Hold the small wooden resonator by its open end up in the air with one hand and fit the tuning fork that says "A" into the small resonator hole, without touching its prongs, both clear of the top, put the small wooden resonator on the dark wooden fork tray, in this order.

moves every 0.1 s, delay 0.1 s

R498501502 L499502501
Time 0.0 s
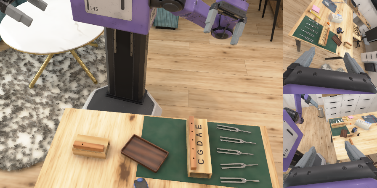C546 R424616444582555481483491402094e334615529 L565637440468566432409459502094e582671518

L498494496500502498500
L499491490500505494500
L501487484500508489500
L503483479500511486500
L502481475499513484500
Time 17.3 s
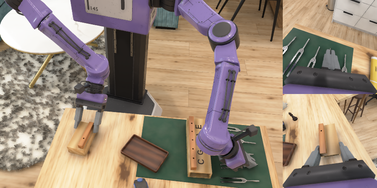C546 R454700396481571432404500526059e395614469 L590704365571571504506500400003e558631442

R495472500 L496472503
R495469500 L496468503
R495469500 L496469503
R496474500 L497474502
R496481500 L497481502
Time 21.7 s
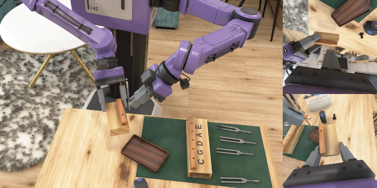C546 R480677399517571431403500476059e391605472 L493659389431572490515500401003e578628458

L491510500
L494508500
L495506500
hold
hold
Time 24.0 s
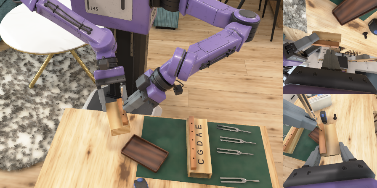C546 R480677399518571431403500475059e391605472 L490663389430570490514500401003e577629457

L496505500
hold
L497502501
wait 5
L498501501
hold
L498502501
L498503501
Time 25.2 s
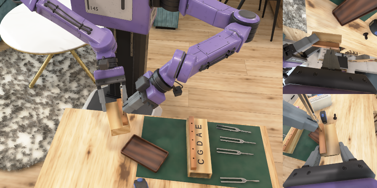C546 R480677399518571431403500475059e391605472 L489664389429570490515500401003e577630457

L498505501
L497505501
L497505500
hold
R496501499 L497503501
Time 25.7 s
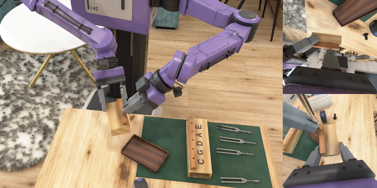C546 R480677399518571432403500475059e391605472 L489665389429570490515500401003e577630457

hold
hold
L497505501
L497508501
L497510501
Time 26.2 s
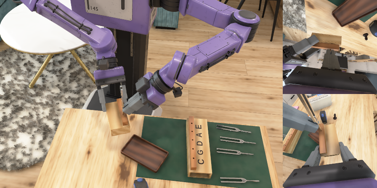C546 R480677399518571432403500475059e391605472 L489666389429570489515500401003e577630457

L498509501
L498508501
L498507501
R496500499498500500500
L497504501
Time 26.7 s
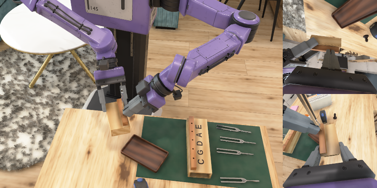C546 R480677399518571432403500475059e391605472 L489668389429570490515500401003e577631457

hold
hold
L497502501
L497501501501500499533
hold
hold
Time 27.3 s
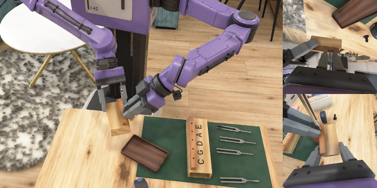C546 R480677399518570431403500475059e391605472 L489669389429570490515500401036e577631457

hold
L499501500
L503497501
L508491502
L514485504
L519481504
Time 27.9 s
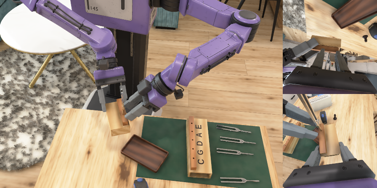C546 R480677399518570431403500475059e391605472 L491667389429570490515500401036e578630458

L527481501
R497502499 L533482497
R500503496500496500500 L540485493
R504505492500491500500 L542487491
R507506487500486500500 L536492491
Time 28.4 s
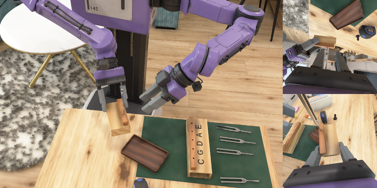C546 R481677399519570431403500474059e391606472 L505658388429570489515500401036e582628464

R510508485500483501500 L527495493
R512509484499482500500 L513498496
R513509485499481500500
R513509485499481500500 L498501500
R513508485500480500500
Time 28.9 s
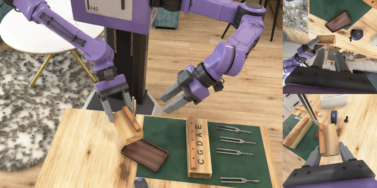C546 R487680392535571439413499450059e391613470 L517655385429570490515500401036e584628467

R513508485500480500500
R513508486499481500500
R516509490499480499500
R518511495500479499500
R516518500501482499500
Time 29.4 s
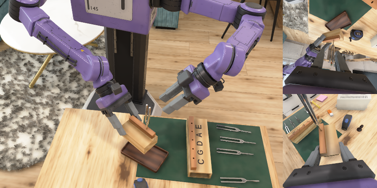C546 R495683384552571452433499426059e395626467 L517655385429570490515500401036e584628467

R513524504500486499500
R510525510500491499500
R507519513
R506511515
hold
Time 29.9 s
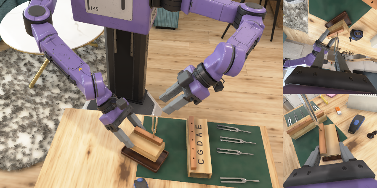C546 R498691380560571462446500416059e403638467 L517655384429570490515500401036e584628466

R508502518
hold
hold
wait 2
R509501518
R510501519
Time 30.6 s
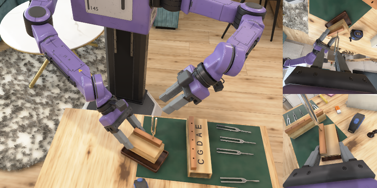C546 R498692380559571462446500416059e403639467 L517655385429570490515500401036e584628466

hold
hold
hold
R508508518
R508514518
R508518518
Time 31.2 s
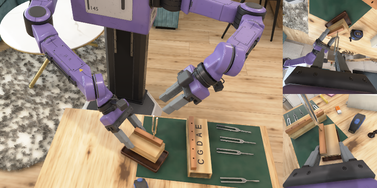C546 R498692380559571462446500416059e403639467 L517655385429570490515500401036e584628466

R508518518
R508514518
R507510517
R507505517500496499500
hold
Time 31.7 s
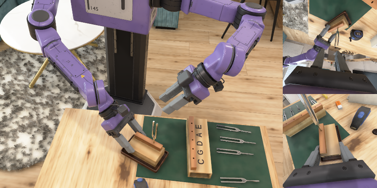C546 R499699380559571462446500416059e405643468 L517655385429570490515500401036e584628466

hold
hold
R510503520501496500535
hold
hold
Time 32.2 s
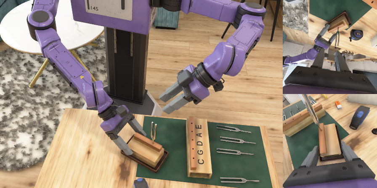C546 R498699380560571462446500416086e405643468 L517655385429570490515500401036e584628466

hold
R508499519
R503492518
R495483518500497500500
R486472518500499500500
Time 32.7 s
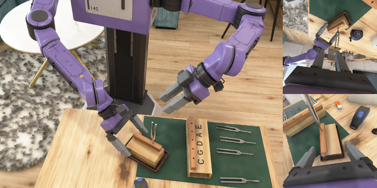C546 R497698380560571462446500416094e404642468 L517655385429570490515500401036e584628466

R481465519
R479461518500499500500
R481462518
R484469516
R487477511501499500500
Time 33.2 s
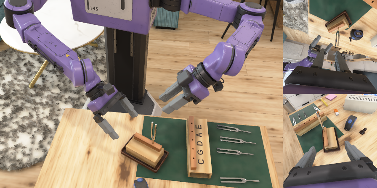C546 R489680386559570461446499416094e389631468 L517655385429570490515500401036e584628466

R490488505
R494496503
hold
hold
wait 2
R497502500
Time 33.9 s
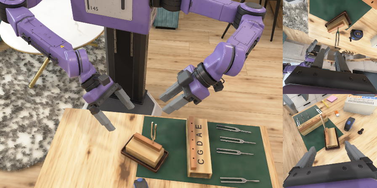C546 R487675388560570461446499416094e384627470 L517655385429570490515500401036e584628466

R496503499
hold
hold
hold
hold
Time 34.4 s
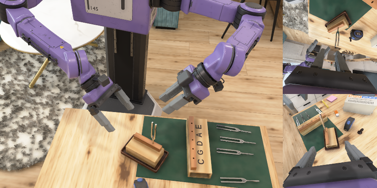C546 R486676388560570462446500416094e384627469 L517655385429570490515500401036e584628466

hold
hold
hold
hold
hold
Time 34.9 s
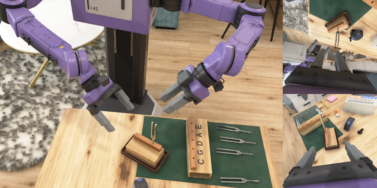C546 R486675388560570462446499416094e384627469 L517655385429570490515500401036e584628466

done
